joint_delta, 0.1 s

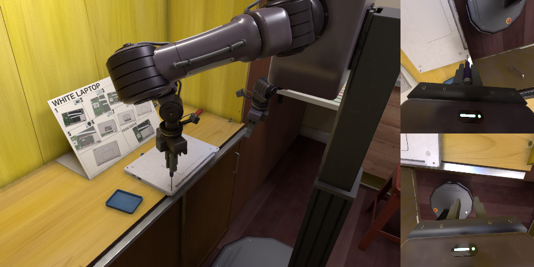R joints -31 38 -20 123 -34 -65 63, 255 -181 842, 17 3 -99, 16 -99 0, 32. L joints 69 54 -106 111 -63 -23 -151, 351 220 883, -1 0 -100, -91 41 1, 15. Torso joints 864. Base. Camera -107 846 1501, 42 -73 -54, -85 -52 5

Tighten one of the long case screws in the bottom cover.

R499502499501502500500500 L483507522507491489647485 B500500500
